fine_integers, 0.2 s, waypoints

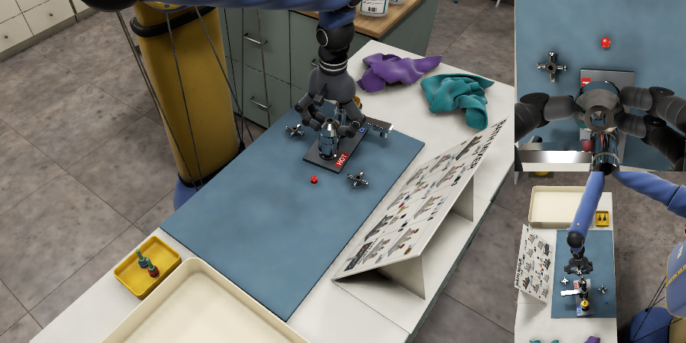R 665 -64 152, 1 0 -100, -96 -29 0, 41, tips 0 -36 159, 15 28 160, -15 28 160. Camera 1189 -670 885, -54 39 -74, 64 76 -7
66548,-6422,15238,-25227,18720,-126,4111,0,-3596,15947,1517,2770,16031,-1517,2760,16001

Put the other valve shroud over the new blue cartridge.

64780,-2308,17238,-25354,18630,-63,2681,0,-3236,15846,1517,2449,15922,-1517,2512,15921
